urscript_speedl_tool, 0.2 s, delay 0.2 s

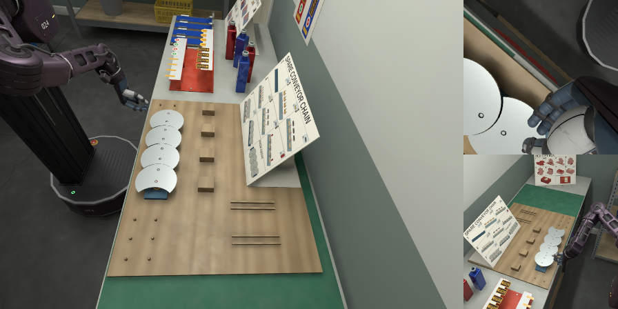R -251 589 661, 90 44 -4, -44 90 -5, 10, tips 13 28 105, 20 51 105, 5 51 105, -8 34 55, -18 33 50. Base. Camera 1527, 8 78 61, 99 -11 0

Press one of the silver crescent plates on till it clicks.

speedl(in_tool([-0.004, -0.012, 0.013, -0.08, 0.44, 0.56]), a=5)
rq_move(221)
set_thumb([0.000, 0.000, 0.000])
set_index([0.000, 0.000, 0.000])
set_middle([0.000, 0.000, 0.000])
set_ring([0.000, 0.000, 0.000])
set_little([0.000, 0.000, 0.000])
set_base([0.000, 0.000, 0.00])
